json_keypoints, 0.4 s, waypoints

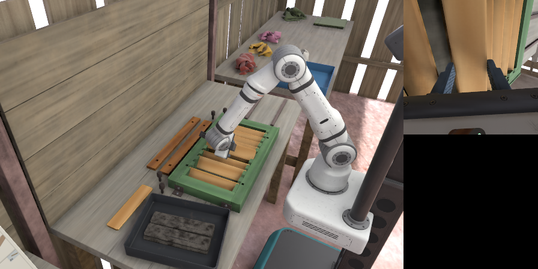R 471 50 858, 6 -70 -71, 7 -71 71, 51. Base. Camera 13 1078 1733, 41 -70 -58, -86 -52 2
{"arm": {"points": [463.5, 134.7, 942.6, 468.4, 75.4, 832.6, 473.4, 25.4, 882.6]}, "base": [0.0, 0.0, 0.000]}

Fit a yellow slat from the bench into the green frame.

{"arm": {"points": [462.9, 134.5, 942.9, 467.3, 80.7, 827.3, 474.5, 20.1, 887.9]}}
